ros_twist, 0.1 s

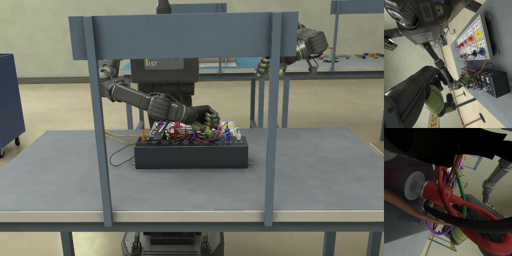R 496 221 109, 30 84 -45, -94 33 -1, 1, tips 18 34 107, 18 55 110, 7 45 63, -10 44 56, -22 42 51. L 397 371 271, 67 -56 -49, 64 77 0, 13, tips 18 -27 106, 17 -67 108, 6 -43 74, -10 -40 66, -22 -39 59. Base. Camera 1732 176 530, -95 -4 -31, -3 100 -2

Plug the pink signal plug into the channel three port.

right_twist: {linear: {x: 0.001, y: 0.001, z: -0.006}, angular: {x: 0.00, y: 0.00, z: 0.00}}
right_gripper: {position: 0.000}
right_thumb: {thumb_x: 0.000, thumb_y: 0.006, thumb_z: -0.010}
right_index: {index_x: 0.000, index_y: -0.005, index_z: -0.010}
right_middle: {middle_x: 0.000, middle_y: 0.000, middle_z: 0.000}
right_ring: {ring_x: 0.000, ring_y: 0.000, ring_z: 0.000}
right_little: {little_x: 0.000, little_y: 0.000, little_z: 0.000}
left_twist: {linear: {x: 0.000, y: 0.000, z: 0.000}, angular: {x: 0.00, y: 0.00, z: 0.00}}
left_gripper: {position: 0.013}
left_thumb: {thumb_x: 0.000, thumb_y: 0.000, thumb_z: 0.000}
left_index: {index_x: 0.000, index_y: 0.000, index_z: 0.000}
left_middle: {middle_x: 0.000, middle_y: 0.000, middle_z: 0.000}
left_ring: {ring_x: 0.000, ring_y: 0.000, ring_z: 0.000}
left_little: {little_x: 0.000, little_y: 0.000, little_z: 0.000}
cmd_vel: {linear: {x: 0.000, y: 0.000}, angular: {z: 0.00}}
